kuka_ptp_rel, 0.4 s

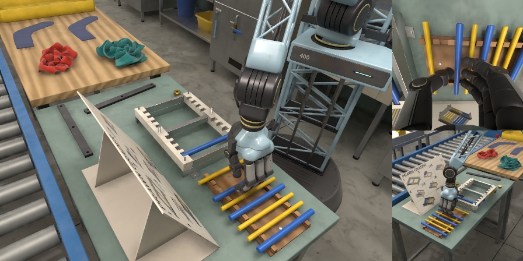R joints 13 42 15 108 -15 31 -59, 703 -2 821, 2 4 -100, 34 94 5, 16, tips 0 -21 176, 30 19 178, 0 19 178, -30 19 178. Torso joints 482. Base. Camera 1230 182 1415, -65 -43 -63, -59 81 5

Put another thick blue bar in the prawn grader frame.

PTP_REL {A1 0.07, A2 1.09, A3 0.05, A4 -0.09, A5 0.03, A6 -0.68, A7 -0.07}
GRIP(14.4)
SET_thumb({thumb_x 0.0, thumb_y 1.1, thumb_z -0.5})
SET_ring({ring_x 0.0, ring_y -1.4, ring_z -0.5})
